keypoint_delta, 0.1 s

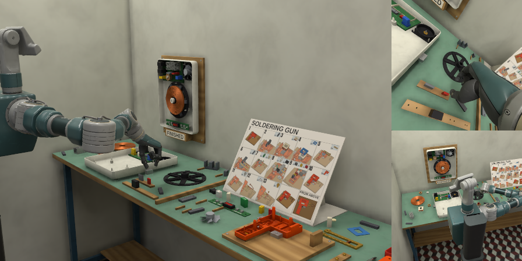R -187 518 1683, 1 100 1, 81 -1 59, 13, tips 15 30 124, 15 72 125, 6 44 75, -10 40 66, -22 39 60. Base. Camera 605, 0 22 98, 100 1 0

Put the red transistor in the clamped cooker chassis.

R498517476504501502494501498t500504499i500496499m500500499r500500501l500500499 B500500500
